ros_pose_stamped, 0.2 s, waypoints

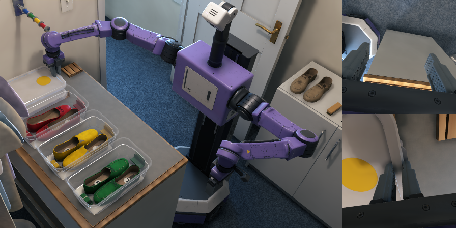R 495 -645 897, 1 0 -100, -100 -1 -1, 16. L 418 379 980, 0 0 -100, 100 0 0, 94. Base. Camera 1214 729 2204, -54 -43 -72, -71 70 11
right_pose: {position: {x: 0.4954, y: -0.6451, z: 0.8973}, orientation: {x: -0.709, y: 0.705, z: -0.004, w: 0.002}}
right_gripper: {position: 0.0158}
left_pose: {position: {x: 0.4185, y: 0.3786, z: 0.9796}, orientation: {x: -0.708, y: -0.707, z: 0.000, w: 0.000}}
left_gripper: {position: 0.0940}
base: {forward: 0.0000, left: 0.0000, turn_left: 0.000}

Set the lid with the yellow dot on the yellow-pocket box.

right_pose: {position: {x: 0.4795, y: -0.6432, z: 0.9528}, orientation: {x: -0.709, y: 0.705, z: -0.004, w: 0.003}}
right_gripper: {position: 0.0003}
left_pose: {position: {x: 0.4182, y: 0.3786, z: 0.9797}, orientation: {x: -0.708, y: -0.707, z: 0.000, w: 0.000}}
